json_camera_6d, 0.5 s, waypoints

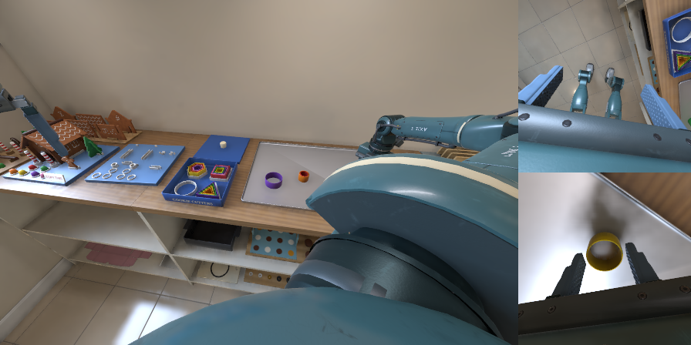R 410 14 669, 0 77 64, 56 53 -64, 57. L -385 -14 264, 0 77 64, 70 -46 55, 110. Base. Head -46 40. Camera 482, 0 -76 -64
{"right": {"position": [0.410, 0.014, 0.669], "rotation": [0.831, -0.359, 0.425, 0.556, 0.531, -0.640], "gripper": 0.057}, "left": {"position": [-0.385, -0.014, 0.264], "rotation": [-0.717, -0.449, 0.534, 0.697, -0.462, 0.548], "gripper": 0.110}, "base": [0.000, 0.000, 0.000], "head": [-0.799, 0.700]}

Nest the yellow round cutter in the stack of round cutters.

{"right": {"position": [0.409, 0.020, 0.674], "rotation": [0.831, -0.359, 0.425, 0.556, 0.532, -0.639], "gripper": 0.044}, "left": {"position": [-0.385, -0.014, 0.264], "rotation": [-0.717, -0.449, 0.534, 0.697, -0.462, 0.548], "gripper": 0.110}, "base": [0.000, 0.000, 0.000], "head": [-0.799, 0.700]}
